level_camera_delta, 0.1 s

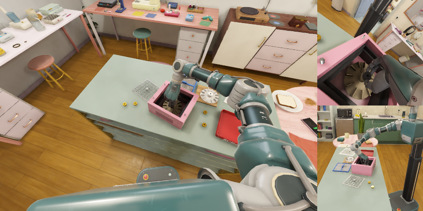R 86 596 388, -2 100 2, -39 1 -92, 21, tips 14 25 124, 24 63 126, 6 60 125, -10 43 56, -22 41 51. Base. Head -5 58. Camera 666, 0 85 53, 100 0 0

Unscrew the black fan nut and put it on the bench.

R501499499500442498483t498508498i499492498m500499499r500500500l500500500 B500500501 E501499
